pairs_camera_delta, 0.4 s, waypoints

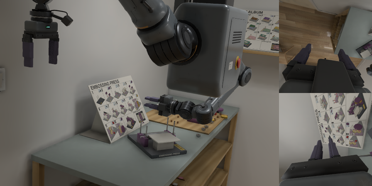R 41 42 1594, -87 -18 45, -8 97 23, 24. L -306 -98 1010, -8 97 23, 46 -17 87, 94. Base. Camera 1459, 8 -97 -23

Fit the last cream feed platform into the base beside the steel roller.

R: position x=+63 y=-17 z=+147 rotation rx=-4.9 ry=+25.1 rz=+4.2 grip=+17 | L: position x=+0 y=+0 z=+0 | base forward=+0 left=+0 turn_left=+0.0
